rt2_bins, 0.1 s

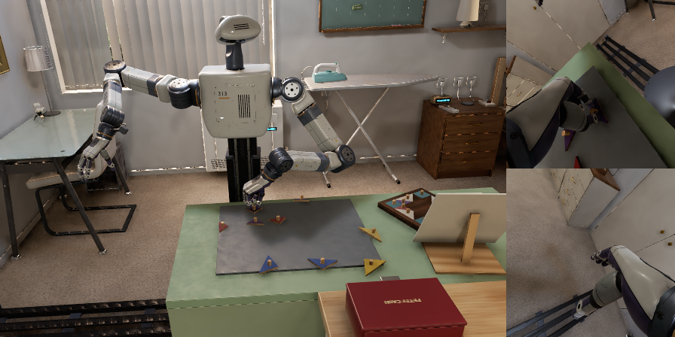R 320 -519 1021, 0 0 -100, 77 -64 0, 96, tips 15 -12 123, 21 106 124, 4 106 125, -13 107 122, -28 104 102. L 343 70 882, 1 0 -100, 0 100 0, 1, tips 15 -36 125, 16 -60 125, 7 -43 74, -10 -40 65, -21 -39 59. Base. Camera 1745 164 1684, -91 -6 -42, -4 100 -4

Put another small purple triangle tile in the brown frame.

0 128 128 128 128 128 128 0 128 128 128 128 128 128 128 128 128 128 128 128 128 128 128 128 128 130 128 128 128 255 128 128 128 128 128 128 128 128 127 128 128 128 128 128 127 128 128 128
